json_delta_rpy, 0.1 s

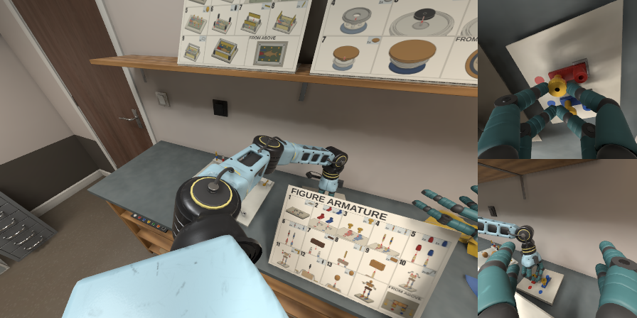R 643 164 337, 21 97 -8, 98 -21 0, 112, tips 19 -66 131, 19 66 131, -19 66 131, -19 -66 131. L 578 389 71, 8 -17 -98, 81 59 -4, 19, tips 19 18 130, 19 -18 131, -19 -6 130, -19 4 130. Base. Head 72 38. Camera 81 84 654, 23 75 -62, 95 -30 0

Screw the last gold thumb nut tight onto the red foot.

{"left": {"position": {"x": -3.1, "y": -0.1, "z": 0.1}, "rotation": {"roll": -0.1, "pitch": -0.1, "yaw": -12.2}, "grip": 0.04}}
